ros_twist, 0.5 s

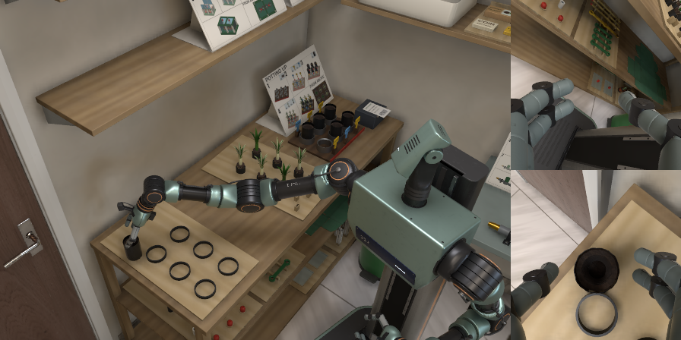R 657 -652 128, 41 -25 -88, -53 -85 0, 74, tips 0 -46 145, 12 45 147, -12 45 147. L 207 51 14, -8 -84 -53, -73 -31 60, 44, tips 0 31 145, 12 -30 147, -12 -30 147. Base. Camera 971 479 1409, -45 -59 -67, -80 60 0

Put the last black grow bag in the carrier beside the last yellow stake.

right_twist: {linear: {x: -0.005, y: 0.003, z: -0.055}, angular: {x: 0.00, y: 0.00, z: -0.02}}
right_gripper: {position: 0.061}
right_thumb: {thumb_x: 0.000, thumb_y: 0.016, thumb_z: 0.000}
right_index: {index_x: 0.000, index_y: -0.014, index_z: 0.000}
right_middle: {middle_x: 0.000, middle_y: -0.014, middle_z: 0.000}
left_twist: {linear: {x: 0.000, y: 0.000, z: 0.000}, angular: {x: 0.00, y: 0.00, z: 0.00}}
left_gripper: {position: 0.045}
left_thumb: {thumb_x: 0.000, thumb_y: 0.000, thumb_z: 0.000}
left_index: {index_x: 0.000, index_y: 0.000, index_z: 0.000}
left_middle: {middle_x: 0.000, middle_y: 0.000, middle_z: 0.000}
cmd_vel: {linear: {x: 0.000, y: 0.000}, angular: {z: 0.000}}
